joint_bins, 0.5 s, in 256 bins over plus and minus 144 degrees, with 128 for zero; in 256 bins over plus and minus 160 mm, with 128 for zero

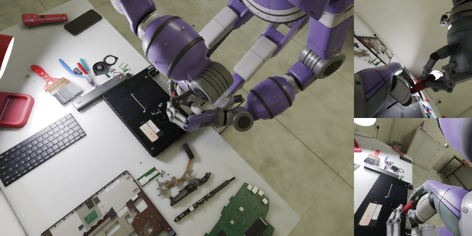R joints 107 -11 -102 83 85 -113 -151, 358 74 156, 3 1 -100, -33 -94 -2, 7, tips 15 38 122, 26 66 127, 6 54 122, -11 43 56. L joints 10 15 -9 93 139 -40 -49, 367 63 106, 21 -98 -2, -98 -21 -5, 10, tips 16 -30 125, 21 -55 126, 4 -54 125, -10 -34 99. Torso joints 228. Base. Camera 655 340 788, -35 -30 -89, -76 65 8

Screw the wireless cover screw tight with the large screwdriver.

128 128 128 128 128 128 127 39 126 120 129 131 140 130 127 129 127 129 127 129 128 128 128 128 128 128 128 25 128 128 128 128 128 128 128 128 128 128 128 128 128 128 128 128
